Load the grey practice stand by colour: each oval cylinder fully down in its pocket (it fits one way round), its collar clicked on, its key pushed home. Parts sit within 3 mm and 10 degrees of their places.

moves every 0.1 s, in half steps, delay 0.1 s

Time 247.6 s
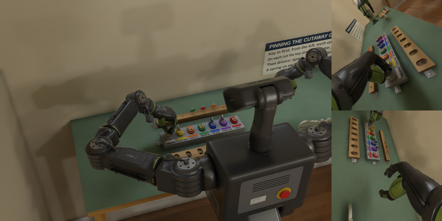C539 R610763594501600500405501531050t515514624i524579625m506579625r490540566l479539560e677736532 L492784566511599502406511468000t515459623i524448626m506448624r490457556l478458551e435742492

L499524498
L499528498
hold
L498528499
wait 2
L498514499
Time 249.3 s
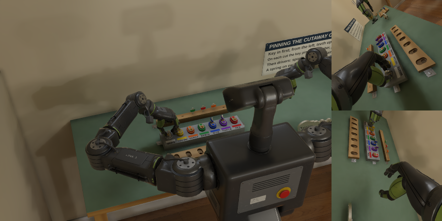C539 R610763594501600499405501531050t515514624i524579625m506579625r490540566l479539560e677736532 L492785566510599501406510468019t515470624i524435626m506437625r490459562l479460556e435742492

Lr500500502l500500502
Lr500500502
hold
L499494498499500502500r500501501l500500501
L502468501498500508500r500501501
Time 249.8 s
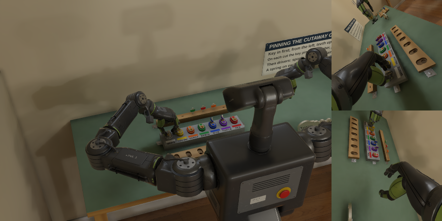C539 R610763594501600499405501531050t515514624i524579625m506579625r490540566l479539560e677736532 L492784566510600501406510468018t515470624i524437626m506437625r490459565l478460558e435742492

L507444506498498512500r500501501
Re499500502 L515438519498488514500r500500501l501501501e513456527
L524446530497474511500e518456530
L529464542498452508500e515466526
L533482550499434502500e515468521
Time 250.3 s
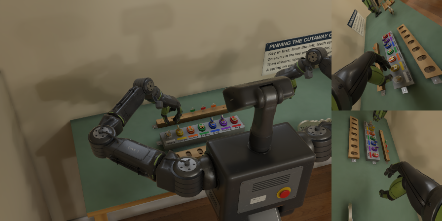C539 R610763594501600499405501532050t515514624i524579625m506579625r490540566l479539560e677736532 L497771573500600498414499449018t515470624i524437626m506437625r490460566l479461560e439732498

L540490556502426499500
L546490562502422499500
L549490567502422501500
L548492569502422501500
L546494568502422499500e572468566
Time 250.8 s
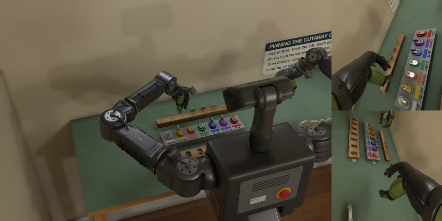C539 R610763594501600500405501532050t515514624i524579625m506579625r490540566l479539560e677736532 L509769590501600498468498405018t515470624i524437626m506437625r490460566l479461560e450723511

L544494563502422499500e583468565
L535498550502424501500e585476559
L524504537502432501500e577488548
L519518529502458501500
L516532524
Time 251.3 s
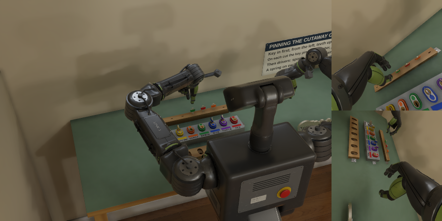C539 R610763594501600499405501532050t515514624i524579625m506579625r490540566l479539560e677736532 L518771604502600499528498404018t515470624i524437626m506437625r490460566l479461560e469719525

L511542514
L505542506
L502526501
hold
hold
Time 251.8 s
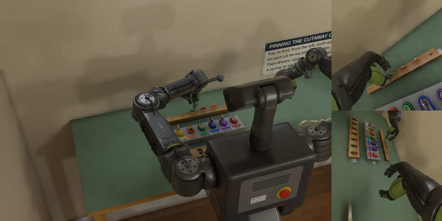C539 R610763594501600500405501531050t515514624i524579625m506579625r490540566l479539560e677736532 L520779606502600499529498404018t515470624i524437626m506437625r490460566l479461560e472723527

hold
L497512497
L497528497
L497534495499502498500
L497528495
L497516497
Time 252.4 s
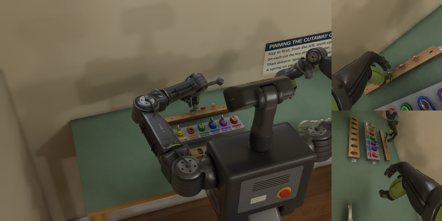C539 R610763594501600499405501532050t515514624i524579625m506579625r490540566l479539560e677736532 L519785606503600498528498404018t515470624i524437626m506437625r490460566l479461560e471727527

hold
hold
Lt500495500i500506500m500505500
hold
Lt500495500i500506500m500505500
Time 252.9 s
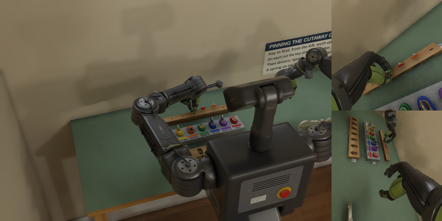C539 R610763594501600499405501531050t515514624i524579625m506579625r490540566l479539560e677736532 L519787606503600498528498404011t515466625i524441626m506440625r490460566l479461560e471728527

Lt500495500i500506500m500505500
Lt500495500i500506500m500505500
Lt500495500i500506500m500505500
Lm500505500
Lt500492497i499505498m500503498r500500499l500500499
